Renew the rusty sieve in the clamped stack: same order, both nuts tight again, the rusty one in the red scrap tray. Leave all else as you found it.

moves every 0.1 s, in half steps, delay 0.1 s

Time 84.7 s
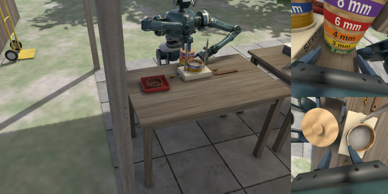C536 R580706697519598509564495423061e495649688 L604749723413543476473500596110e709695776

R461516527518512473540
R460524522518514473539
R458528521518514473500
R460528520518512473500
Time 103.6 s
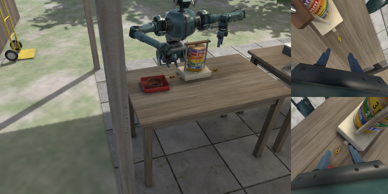C536 R552728666532589532593478470056e476664695 L648698691500600500556500583056e698651747

R493520496481474512500e512488493 L500580500500536500500
R494522497479474513500e512486493 L499580499500538500500
R497524497478472512500e514490491 L497580500500538500500
R500526497478472512500 L497578500500536500500
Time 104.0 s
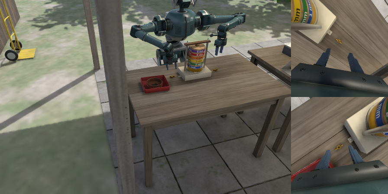C536 R550733665517596522598484493056e479662693 L648716691500600500578500563056e700659746

R503526497478472512500 L499578499500536500500
R503526497478472512500 L499580499500536500500
R504526498481474512500 L497580500499536501500
R504530498486482509500 L499570499497526500500
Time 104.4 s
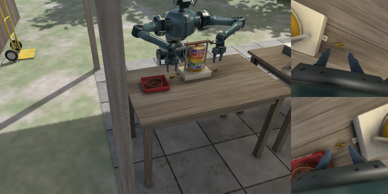C536 R551739665503600506598496519056e484661690 L648736691500600501593500536056e700669744

R503534500490490505500 L500560500499512499500
R500524500496494502500 L500534500500504500500
hold
hold
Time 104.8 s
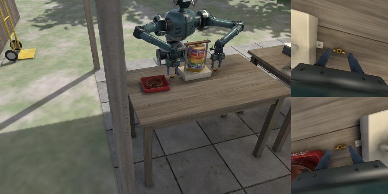C536 R551745665500600500596500527056e486662689 L648746691500600500596500526056e700673743

hold
hold
hold
R503514500 L500512500500502500500
R503528500 L499524499e496504493
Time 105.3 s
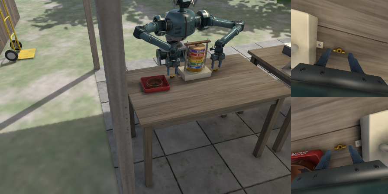C536 R551746664500600500596500527056e486663689 L648747691500600500597500526056e700674743

R501532501 L499530499500502500500
R500530500 L501526499500502500500
R500518500 L500516500
L500506500
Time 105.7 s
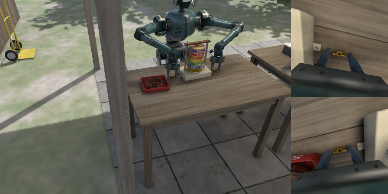C536 R551752665499600500596501527056e487666687 L648752691500600500597500525056e699675742

hold
hold
R501500499500500500495 L500500500500500500495
hold
R500500500500500500495 L500500500500500500495
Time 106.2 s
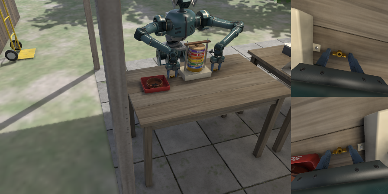C536 R552752664500600500596500527052e487666687 L648753691500600500597500525051e699675742

R500498500500500500495 L500500500500500500495
L500500500500500500495
R500500500500500500495 L500500500500500500495
L500500500500500500495
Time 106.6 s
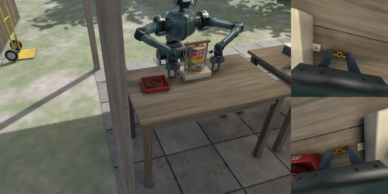C536 R552752664500600500596500527042e487666687 L648753691500600500597500525042e699675742

R500500500500500500495
L500500500500500500495
R500500500500500500495 L500500500500500500504
R500490500500500500504 L500488500
R500470500e496480504 L500468500
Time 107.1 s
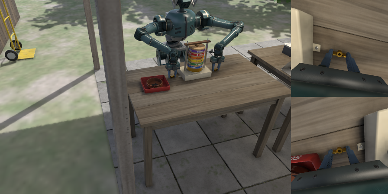C536 R552751664500600500596500527041e487666688 L648752691500600500597500525041e699675742

R500442500 L500440500
R500416500 L500416500
R500400500 L499400501
R499392499 L497392500
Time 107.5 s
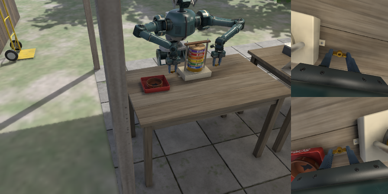C536 R552734664500600500596500527041e484658690 L648734691500600500597500525041e700668744

R500392500e488458519 L500390500
R499392501500500500500e494454519 L500390500
R500392500e498456517 L500390500
R500392500e502460516 L500392500
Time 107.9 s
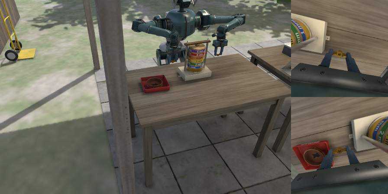C536 R551710665500600500596500527041e482649695 L648710691500600500597500525041e700658746

R501392499 L499392499500498500500e489454503
R501392499 L500392500e484450502
R503392500 L497392500e482450499
R507392501 L491392497e474448495
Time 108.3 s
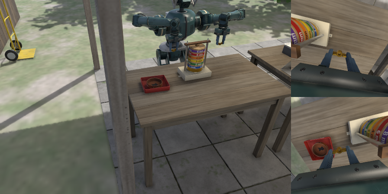C536 R552686665500600500596500527041e484640698 L647686691500600500597500526041e697647746

R523400505 L473400494e462436491
R549414513 L447414486e447434480
R574438517 L424440481e435436472
R593466521 L407470476e430450464
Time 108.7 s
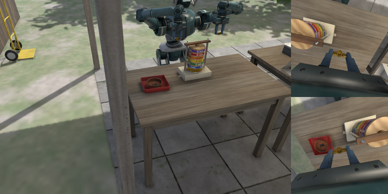C536 R562667668500600500596500527041e495630697 L637667688500600500597499526041e685633742

R591492523 L410494476e435474461
R574512517 L426512480e452492466
R547516511 L451516487
R520508505500502500500 L480508495
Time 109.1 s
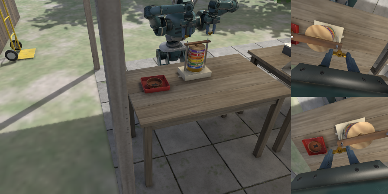C536 R577667672500600500596500527041e506627695 L621668685501600500597499526041e675629736

hold
hold
hold
hold
R499516499 L501516501
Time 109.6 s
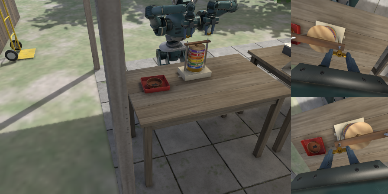C536 R578667672500600500597500526041e508627695 L620668684500600500597500526041e674630734

R500530497 L500530503
R501530499 L501530501
R500524500 L500524500
R500518500 L500518500
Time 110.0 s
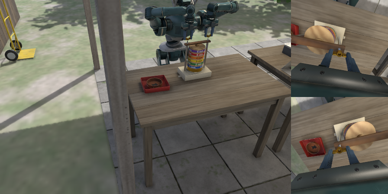C536 R579673672500600500597500526041e507629693 L620674685500600500597500526041e676632734

R500514500 L500514500
R500508500
L500512500
hold
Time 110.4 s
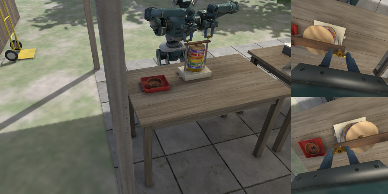C536 R578675672500600500597500526041e507630693 L620675685500600499597500526041e676632734

hold
L500498500
L500484500
L500470500
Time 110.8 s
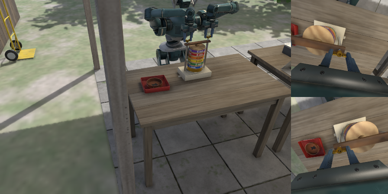C536 R578675671500600500597500526041e507630693 L620674685500600500597500526041e676632734

L500468500
L500482500
L500494500
hold
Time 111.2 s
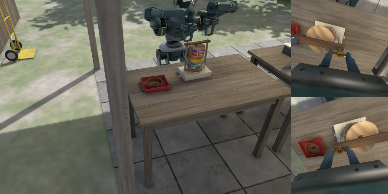C536 R578675672500600500597500526041e507630693 L620669685500600500597500526041e675631734

hold
L499514499
L499526499e504504501
L500526500
L500518500
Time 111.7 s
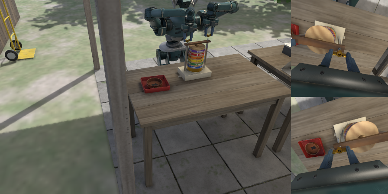C536 R578675671500600500597500526041e507630693 L620672684500600500597500526041e675631734

L500516500
L500514500
L500508500
hold
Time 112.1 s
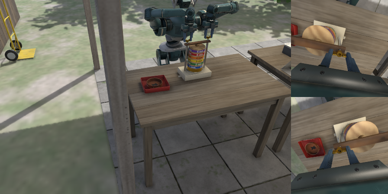C536 R578675672500600500597500526041e507630693 L620676684500600500597500526041e676633734

hold
R500508500 L500508500
R500516500500500500515 L500516500500498500515
R500512500
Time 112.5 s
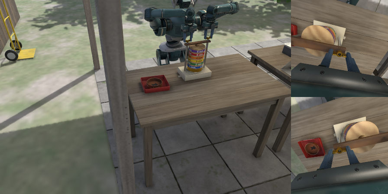C536 R579677672500600500597500526043e507631693 L620678684500600500596500527043e676633734

R500504500
L500500500
R500500500500492500500 L500500500500494500500
R500500500500456500500e498506496 L500500500500458500500
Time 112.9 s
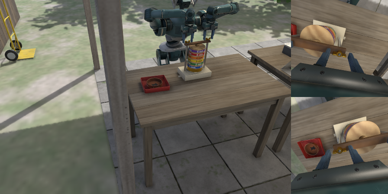C536 R579677672500600500596500528056e507631692 L620678684500600500596500529056e676633734

R497500500500426500500 L500500500500426500500
R487502499500446500500 L511502502500446500500
R480502495 L520502505500482500500
R496500477500498500500 L505500521
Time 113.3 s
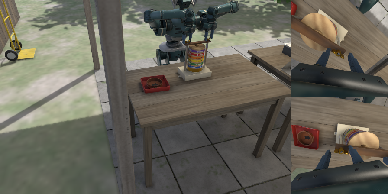C536 R576678671500600500580500561057e504634691 L622679685500600500579500561057e678632736

R510500460500500500500 L487500540500500500500e508488518
R501500455 L497500547
R483500459e499502499 L515500542
R468500470 L533500529
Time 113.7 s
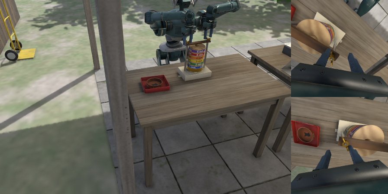C536 R577678664500600500579500561057e507635690 L622679693500600500579500561057e680630739

R459500486 L541500514
R461500507 L539500493
R468500525 L532502475
R476500538 L526502464
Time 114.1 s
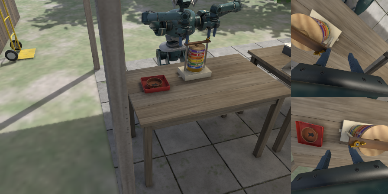C536 R568678663500600499580500560056e499636692 L630679693500600500580500560057e686633743

R483500542 L519500460
R501500540 L499500460
R521500536e510486504 L478502463
R536500523 L464500477
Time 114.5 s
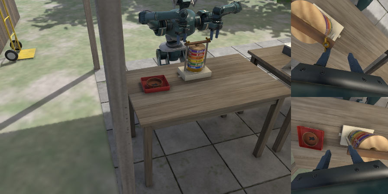C536 R567678671500600499580500560056e496636693 L631679686500600500580500560056e684634740

R544500509 L457500493e471488484
R541500489 L461500513e481486496
R532500472 L468500528
R523502461 L476500538
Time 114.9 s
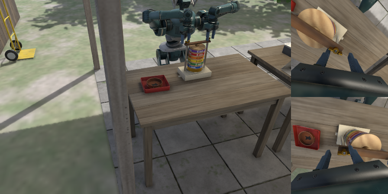C536 R576678670500600500580500561056e505634691 L622679686500600500579500561056e678631737

R513502457 L487500543
R492500459 L510500539
R472500466 L527500533
R461500483e469502507 L539500517
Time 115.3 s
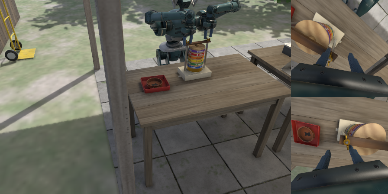C536 R575678661500600500580500561057e506636690 L623679695500600500579500561057e683631741

R456500503e461498513 L544500500
R462500520 L539502482
R471502531 L529502469
R481500537 L519500460
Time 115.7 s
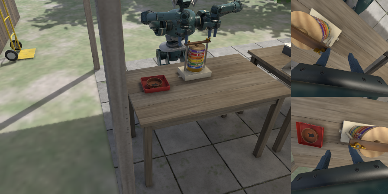C536 R567678664500600499580500560056e498636692 L631679692500600500580500560056e686633743

R493500543 L507500457
R514500541 L487500461e474496475
R531500532 L468500470e467490474
R541500511 L459500489e471490481
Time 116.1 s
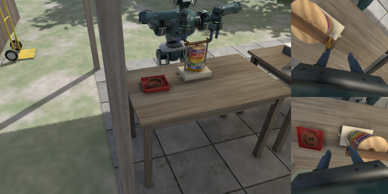C536 R569678672500600499580500560056e497635693 L629679684500600500580500561056e681633738

R544500492 L459500508
R537500478 L465500522
R527500468 L473500532
R513500460 L484500540
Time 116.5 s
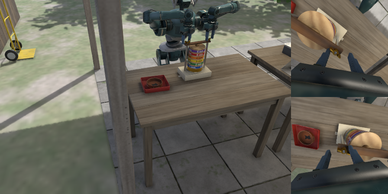C536 R576678670500600500580500561056e504634691 L622679687500600500579500561056e678632736

R499502458e513502495 L499500542
R480502462e494502500 L520500538
R467500474 L535500527
R459500494 L541500506
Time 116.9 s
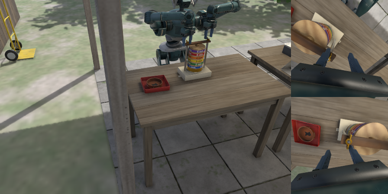C536 R574678661500600500580500561057e505636690 L625679695500600500580500561057e684632742

R459500514 L539502485
R466500528 L534502472
R474500533 L527500465e498502496
R490500540 L511500459
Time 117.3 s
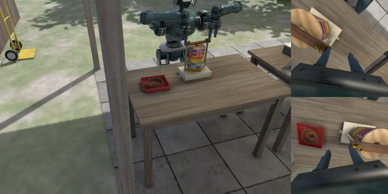C536 R566678666500600499580500560056e497636693 L632679690500600500580500561056e686634743

R508500541 L492500459
R525502535 L475502465
R537502521e528486496 L463502479
R542500501 L459500500
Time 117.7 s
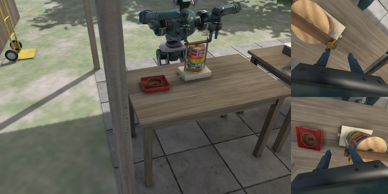C536 R569679672500600499580500560056e497635693 L629679684500600500580500561056e682633738

R539500482 L461500518
R532500469 L468500531
R524500462 L474500536
R506500459 L494500541
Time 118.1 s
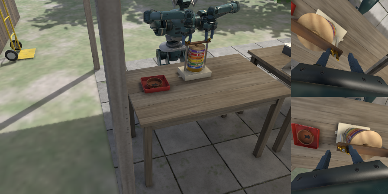C536 R578678667500600500580500561056e507634690 L621680689500600500579500561056e679632737

R485502461 L514500541
R468502470 L532500530e531500532
R458500483 L540500516
R461500504 L541500494
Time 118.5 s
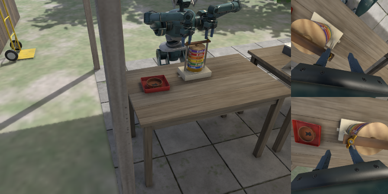C536 R572679661500600500580500560056e504636690 L626680695500600500580500561057e685632743

R465500522e462496517 L535502478
R473500535 L529502467
R479500540 L520500461
R497500541 L500500459
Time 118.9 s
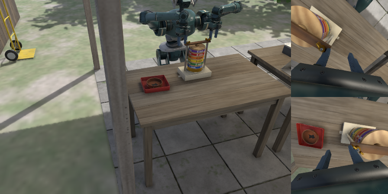C536 R566679667500600499580500560056e496636693 L633680689500600500580500561056e686634742

R518500536 L479500464
R537500521 L464500477
R546500510 L457500490e471488481
R540500510 L460500490
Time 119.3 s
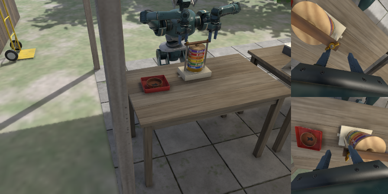C536 R572679672500600499580500560056e500634692 L626680684500600500580499561056e679633736

R530500515 L468500487
R523502499 L476502499
R519500485 L483500515
R511500488 L491498513
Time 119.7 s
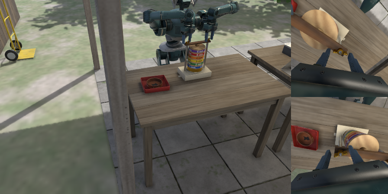C536 R577679673500600500580500560056e504634691 L621680683500600500580500561056e676632734

hold
R499500499 L499500501
hold
hold
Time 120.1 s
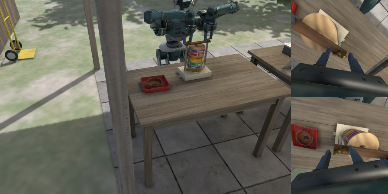C536 R578679672500600500580500561056e506634691 L620680684500600500579500561056e676632734

R501500499
R501500499500500500460 L501502499500500500460
R501500499500500500460 L501502499500500500460
R500500500500500500460 L500500500500500500460
R500500500500500500460 L500500500500500500460
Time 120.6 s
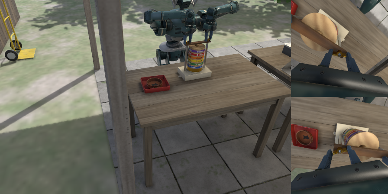C536 R579679672500600500580500561042e506634691 L620680684500600500580500561042e676632734

R499500499500500500460 L501500501500500500490
R499500499500500500490 L501500501500500500490
R499500499500504500490e500492506 L501500501500504500490
R499500499500524500490 L500500500500524500500
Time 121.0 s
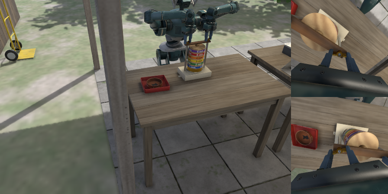C536 R579679672500600500580500560041e506634691 L620680684500600500580500560041e676632734

R499500499499548501500 L501500501500546500500
R499500499499560501500 L501500501500558500500e504508496
R499500499499562501500 L501500501500560500500
R499500499499556501500 L501500501500556500500
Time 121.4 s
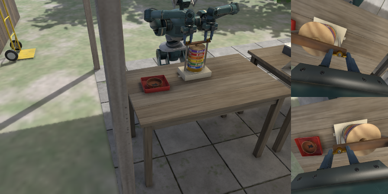C536 R579679672501600500597499523041e506631692 L620680684500600500597500524041e677634733

R499500499499548501500 L501500501500548500500
R500500500499538501500e503486508 L501500501500538500500
R500500500499532501500 L501500501500532500500
R500500500500520503500 L501500501500520500500
